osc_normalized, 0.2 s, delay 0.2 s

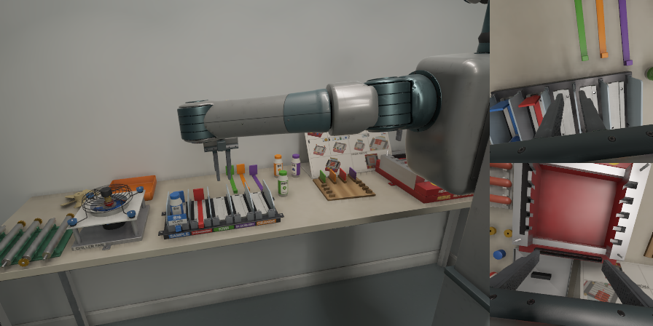R 603 -299 169, 0 0 -100, 0 100 0, 128. L 537 575 118, -1 0 -100, -1 -100 0, 32. Base. Camera -518 655 601, 91 -14 -38, -18 -98 -6

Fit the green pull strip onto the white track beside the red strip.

[0.002, -0.002, -0.002, 0.000, 0.000, 0.000, -1.00, 0.102, -0.058, -0.154, 0.000, 0.000, 0.000, 0.50, 0.000, 0.000, 0.000]
